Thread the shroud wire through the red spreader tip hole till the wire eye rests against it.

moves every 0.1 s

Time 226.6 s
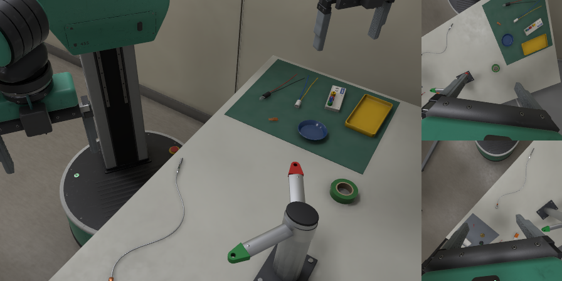C544 R441616360499600500593500536110e358573400 L562601423500600499593500536110e573563514

R499499501500500500460 L499499501
R501503505500501500460
R506510512500503500460
R512519521500505500460
R517528530500507500464
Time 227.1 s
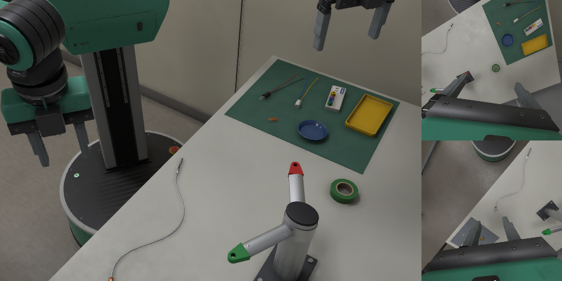C544 R443620364499600500595501532049e358574400 L562601423500600499593500536110e573563514

R520533535500508500500
R521535536500509499500
R521534536500509499500e513507496
R521534536500509500500
R522534537500509500500
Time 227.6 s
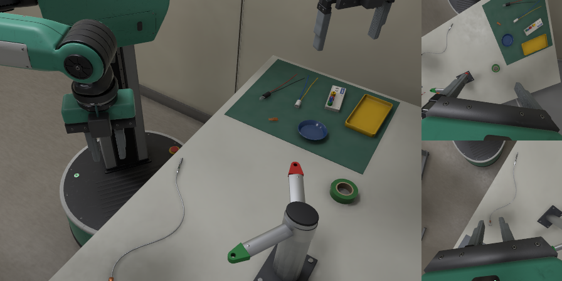C544 R454638382499600500599501517034e363578398 L562601423500600499593500536110e573563514

R521535537500509499500
R521535537500509499500
R521534536500509499500
R521534536500509500500e529510498
R521534536501509500500e531510499
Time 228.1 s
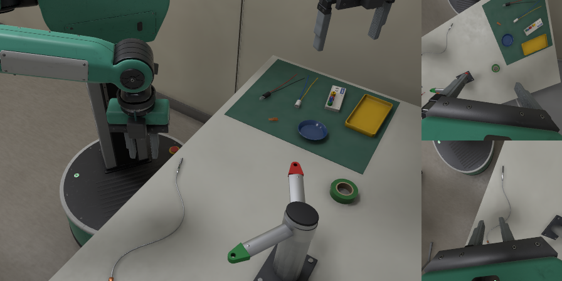C544 R467659403499600500600501499034e375583396 L562602423500600499593500536110e573563514

R521534536500509499500
R520536535500509499500
R518538533500507499500
R516541529500505500500
R512537522500503499500
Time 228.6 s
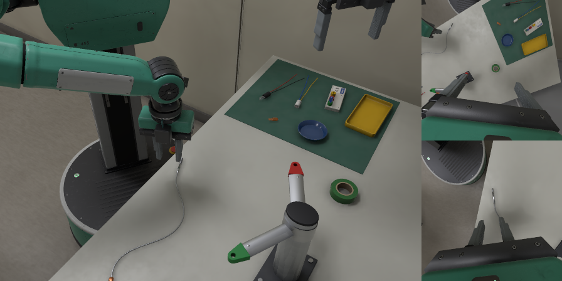C544 R477679420499600500599501486034e392591396 L562601423500600499593500536110e573563514

R508530515500502499500
R503518508
R501507504
hold
hold
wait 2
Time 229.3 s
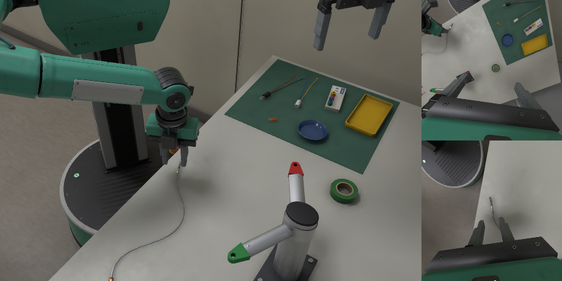C544 R479686423500600500599500485034e397597397 L562601423500600499593500536110e573563514

hold
R497498501
hold
hold
hold
R500508501500502500488
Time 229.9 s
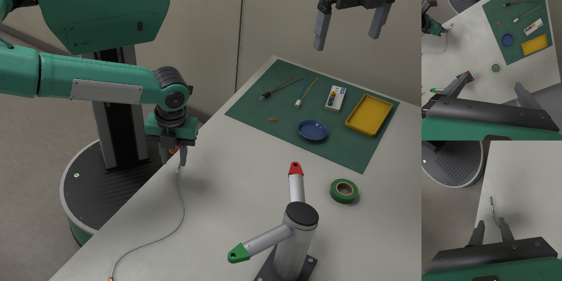C544 R479685423500600500599500485034e396596397 L562601423500600499593501536110e573563514

R501516503500503500500
R501519503500503500500
R500516503
R500513502500501500500e506507501
R499510501
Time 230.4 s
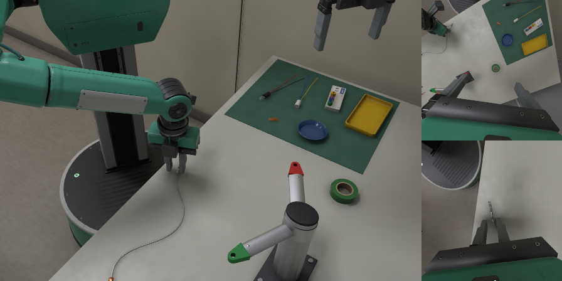C544 R479694424500600500598500481022e399601397 L562601423500600499593500536110e573563514

R499505500
hold
hold
R499499501500500499478
hold
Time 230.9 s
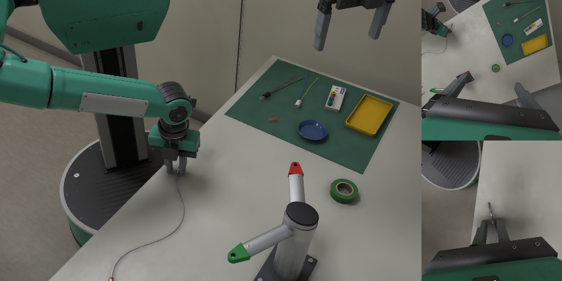C544 R480695424500600500598500480021e399602397 L562601423500600499593501536110e573563514

hold
hold
hold
hold
R502490498495498501500
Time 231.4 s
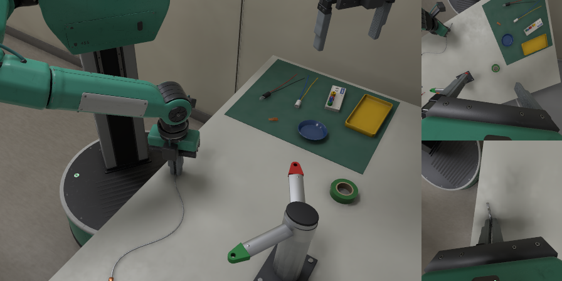C544 R479695424500600500598500481005e399602397 L562601423500600499593500536110e573563514

R505480495490495501500
R510473493486493501500
R512472491484491500500
R515474490483491500500
R516476490483491499500
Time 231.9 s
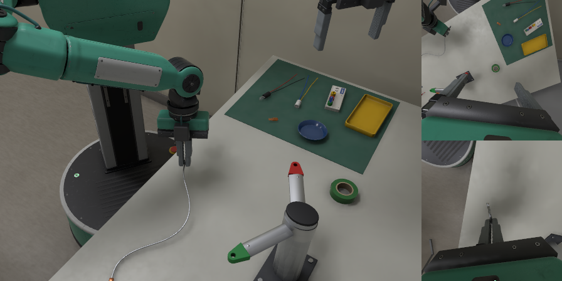C544 R486683419501596474600497495005e407590401 L562601423500600499593500536110e573563514

R517478490483491498500
R517478491483491498500
R517478490483491498500
R517477490483491498500
R517477491483491498500
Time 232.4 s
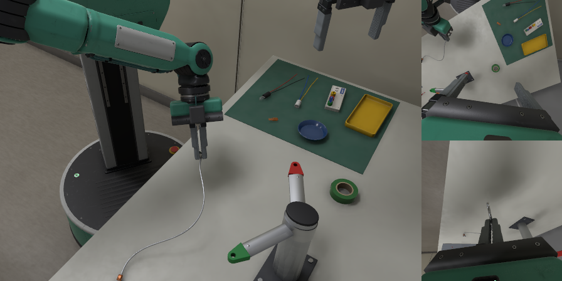C544 R496671414511584447599495513005e416579408 L562601423500600499593500536110e573563514

R518477491483491499500
R518476490483491498500e516483517
R519475490483491498500
R520474490483492497500
R521472489482492497500
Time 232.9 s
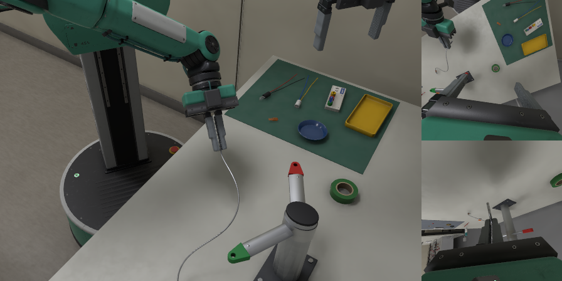C544 R507659408524564427596498529005e424570417 L562601423500600499593500536110e573563514

R523470488482492496500e509500506
R525468487483493495500e507506502
R527466484483494494500 L498499500
R530464484482494493500
R531467484482495492500e514502510
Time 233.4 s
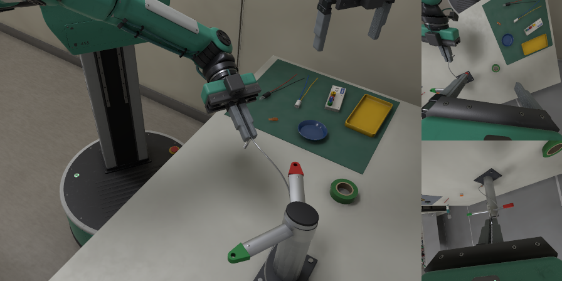C544 R522642400538535415591500541005e428568421 L562601422500600499593500536110e573563514

R531472484482496492500e513516502
R531480483483496492500e516523502
R531488482483497492500e521525507
R528494485485498493500e521529506
R522498489488499494500e516532501
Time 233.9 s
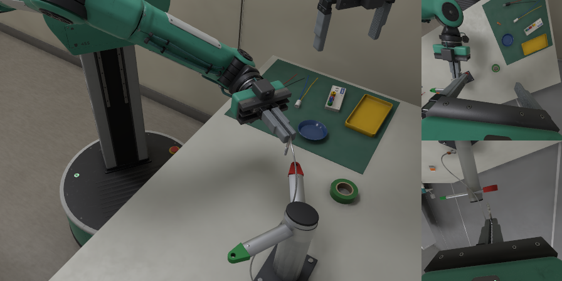C544 R537635392544507411590500545005e437578424 L562601422500600499593500536110e573563514

R511500494493500496500e509524499
hold
hold
hold
hold
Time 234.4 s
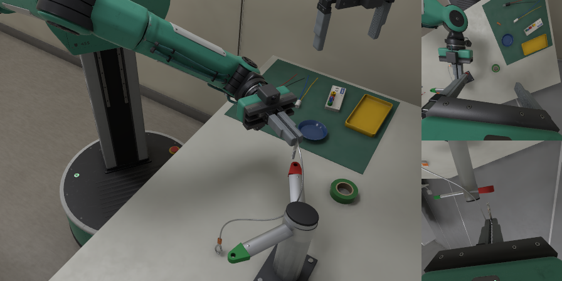C544 R540635390545500410590500545005e439584424 L562601423500600499593500536110e573563514

hold
hold
R500502501
R502504501
R503505501
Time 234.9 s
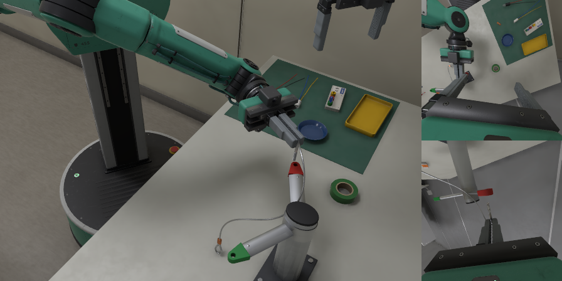C544 R541637390544500410590500544005e440585424 L562601423500600499593500536110e573563514

R502505501
R501505501
R500505501
R500505501
R499505501
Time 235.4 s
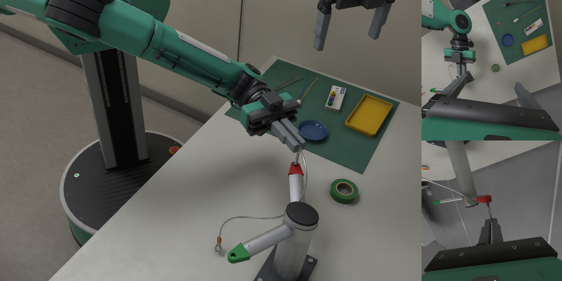C544 R542640391545500410590500545005e441587425 L562601423500600499593500536110e573563514

R499507501
R498509501
R498512500
R498513500
R499513500
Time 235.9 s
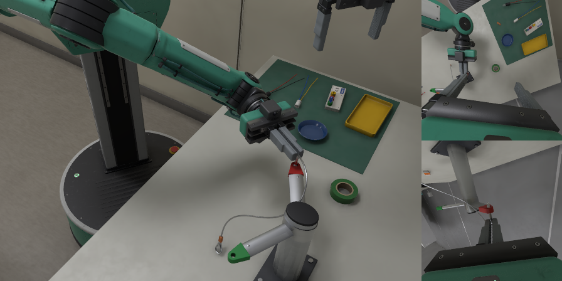C544 R542646391545500410590500545005e443591425 L562601423500600499593500536110e573563514

R499512500
R499507501
hold
R498499501
hold
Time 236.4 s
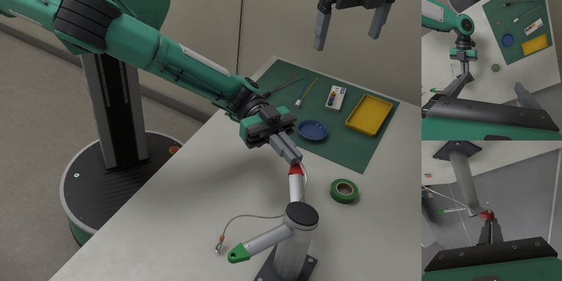C544 R542649391545500410590500545005e443594425 L562601423500600499593500536110e573563514

hold
hold
R499498500500500500540
R499498500500500500540
R499498500499500500540
R498499501499500500519
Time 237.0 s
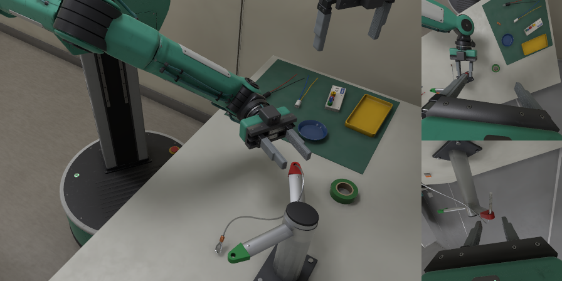C544 R542649390545500410590500545046e443594425 L562601423500600499593500536110e573563514

hold
hold
R499502501503500501500
R498508501509500504500
R498513501513500506500
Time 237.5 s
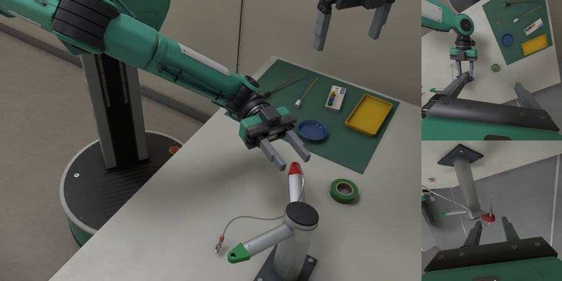C544 R542652391544509411590500545046e443593425 L562601423500600499593501536110e573563514

R498515500515500507500
R498515500515500507500
R499514499514499507500
R499511499511499505500
R499505500506500503500
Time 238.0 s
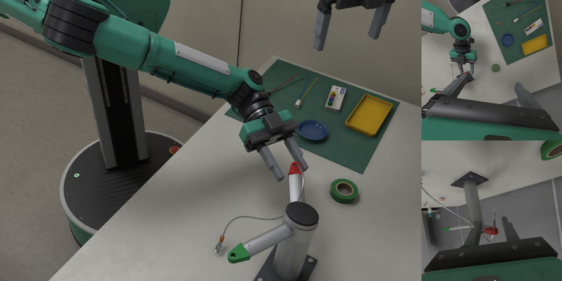C544 R542659390542533416589500545046e439593421 L562601423500600499593500536110e573563514

R499500502502500501500
hold
hold
hold
R499502500
R501504501
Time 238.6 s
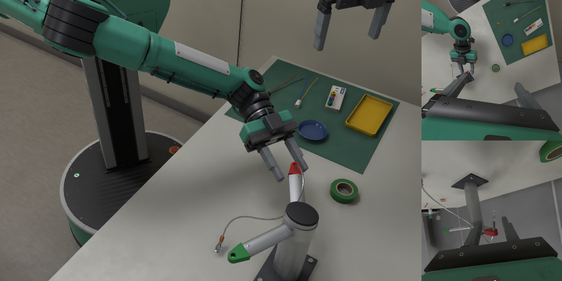C544 R542660390542534416589500545046e439594421 L562601423500600499593500536110e573563514

R502505502
R501504502
R500502501
R499500501
hold
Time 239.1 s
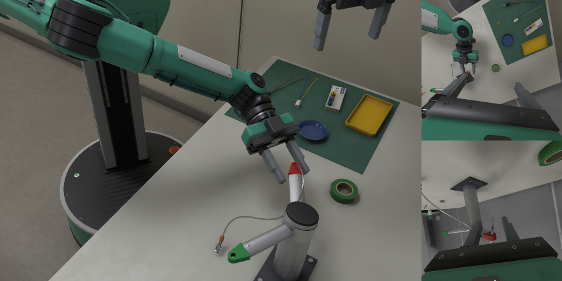C544 R543662391542534416589500545046e440596422 L562601423500600499593500536110e573563514

R498499501500500500460
R498499500500500500460
R499498500500500500461
hold
hold
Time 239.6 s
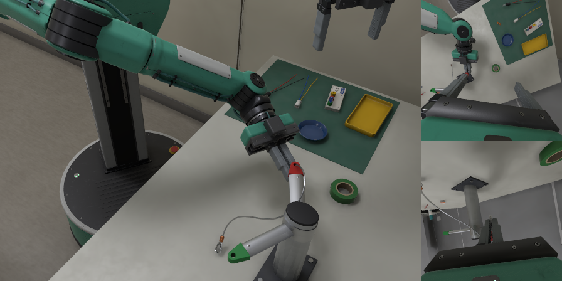C544 R543662390542534416589500545005e440596422 L562601422500600499593500536110e573563514

R500499502
hold
hold
hold
R499506502e498514496
R498513502502500501500e496523493
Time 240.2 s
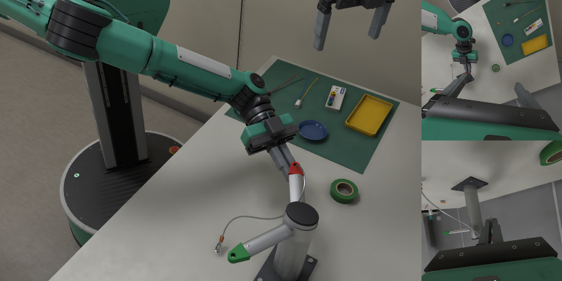C544 R542662390542534416589500545005e440597421 L562601423500600499593500536110e573563514

R497519502504500502500e496522494
R495519502505500503500e497516496
R493520507509500504500e498510497
R492521512513500506500e496509496
R491520515515500507500e496507496
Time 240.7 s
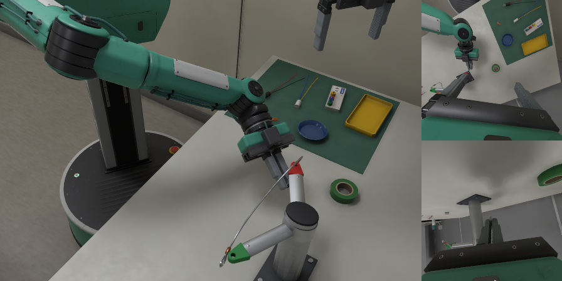C544 R541672393540545420589500545005e438604418 L562601422500600499593501536110e573562514

R491521517516500508500
R491518518516500507500
R490517519515500507500
R489514521514500507500
R489512523514500507500
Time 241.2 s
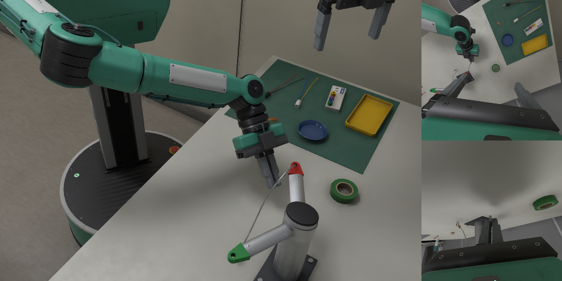C544 R536683403531572438589500545005e435607416 L562601423500600499593500536110e573562514

R489510524514500507500
R488509523513500507500
R488508523512500506500
R488507523512500506500
R488506524511500505500
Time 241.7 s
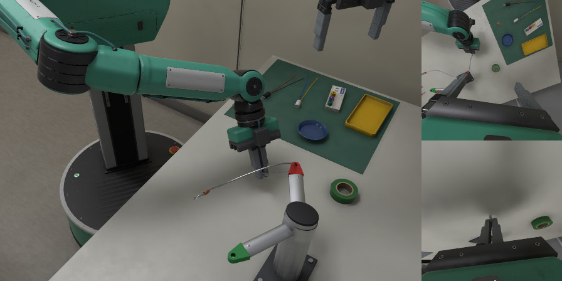C544 R531687413523586454589500545005e434609415 L562601423500600499593501536110e573562514

R488505524510500505500
R488504524509500504500
R488503524508500504500
R488502524507500504500
R489501523507500503500
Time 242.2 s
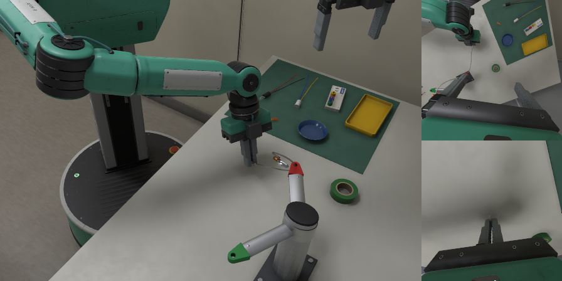C544 R525690427515594470589500545005e432611414 L562601423500600499593501536110e573562514

R489500523506500503500
R488500522505500503500
R488500523505500502500
R488500522505500502500
R488499523505500503500
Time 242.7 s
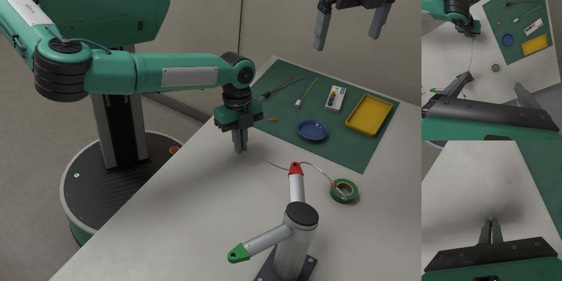C544 R519690438511597479589500545005e431612413 L562601423500600499593501536110e573562514

R488500524505500503500
R489500524505500502500
R488500524505500502500
R488500523505500503500
R488500524506500503500
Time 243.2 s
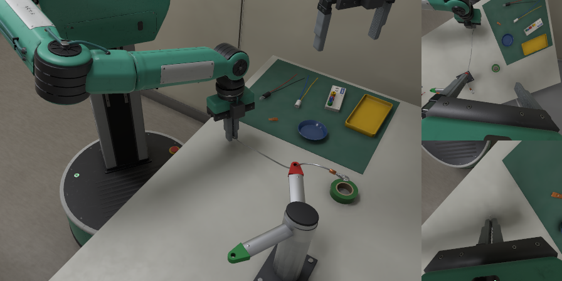C544 R514690449507599487589500545005e431613413 L562601422500600499593501536110e573562514

R488500525506500503500
R488500525505500503500
R489500524505500502500
R489499522505500502500
R490499518504500502500
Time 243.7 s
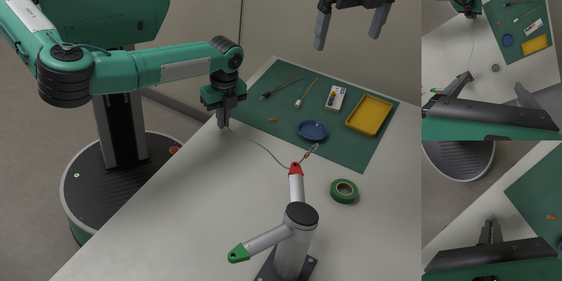C544 R508690462502600497589500545005e432616413 L562601423500600499593501536110e573562514

R492499515
R493499514501500501500
R493499512501500501500
R495500508
R497500504501500500500
